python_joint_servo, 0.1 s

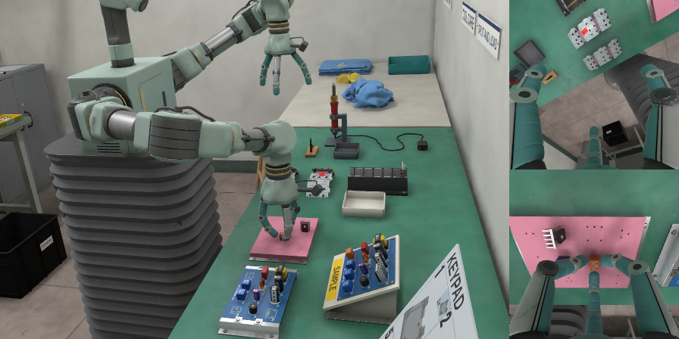R joints 95 37 -110 104 -115 86 -19, 487 -186 36, 0 0 -100, -49 -87 0, 24, tips 0 -20 146, 17 10 146, -17 10 147. L joints 121 45 -92 109 -107 126 -67, 417 213 311, 0 0 -100, 0 -100 0, 142, tips 0 82 147, 71 -41 147, -71 -41 147. Torso joints 315. Base. Camera 753 -1245 637, -27 89 -37, 96 26 -8
right.servo_j([1.667, 0.654, -1.927, 1.820, -2.008, 1.498, -0.340])
right.gripper.move(0.024)
right.move_thumb(0.000, -0.020, 0.146)
right.move_index(0.017, 0.010, 0.146)
right.move_middle(-0.017, 0.010, 0.147)
left.servo_j([2.109, 0.779, -1.605, 1.911, -1.865, 2.192, -1.172])
left.gripper.move(0.142)
left.move_thumb(0.000, 0.082, 0.147)
left.move_index(0.071, -0.041, 0.147)
left.move_middle(-0.071, -0.041, 0.147)
torso.move(0.315)
base.move(0.000, 0.000, 0.000)

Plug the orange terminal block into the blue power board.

right.servo_j([1.661, 0.653, -1.928, 1.817, -2.012, 1.493, -0.338])
